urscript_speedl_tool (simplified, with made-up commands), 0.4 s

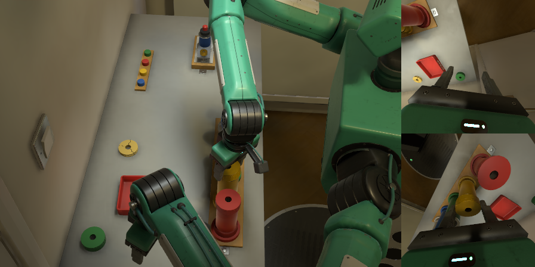R 74 930 683, -9 99 11, -75 0 -66, 58. L -100 874 454, -15 99 8, -48 0 -88, 71. Camera 1085, 1 76 65, 100 -1 0

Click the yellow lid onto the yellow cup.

right: speedl(in_tool([0.012, 0.001, 0.016, 0.00, -0.47, 0.00]), a=5)
right: rq_move(143)
left: speedl(in_tool([0.001, 0.000, 0.000, 0.00, 0.00, 0.00]), a=5)
left: rq_move(92)
